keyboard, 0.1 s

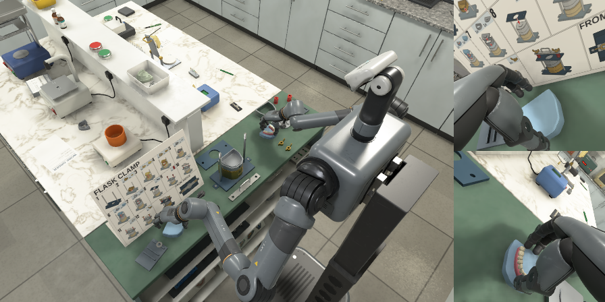R 208 1244 1149, 0 100 1, -79 -1 62, 48, tips 17 14 124, 26 79 125, 6 79 124, -15 78 121. L -213 1228 635, -1 100 0, 96 1 -30, 81, tips 16 3 124, 28 -95 125, 6 -95 125, -17 -95 121. Base. Camera 2180, 0 78 63, 100 0 0

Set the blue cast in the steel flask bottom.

R> x15
